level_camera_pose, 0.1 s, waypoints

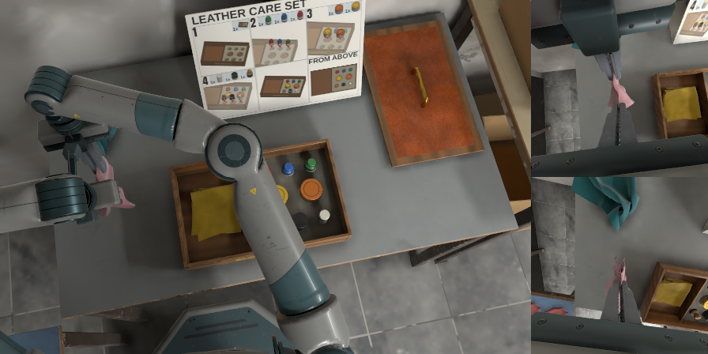R -357 1078 358, 6 97 -22, 97 0 23, 5. L -337 1062 279, -6 97 25, 97 0 23, 3. Base. Camera 1264, 1 95 30, 100 -1 0
R411769339506597478597500523005 L416766320494597525597500523003 B500500500

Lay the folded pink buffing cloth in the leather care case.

R422776332506597478597500525001 L427773312493597525597500525001
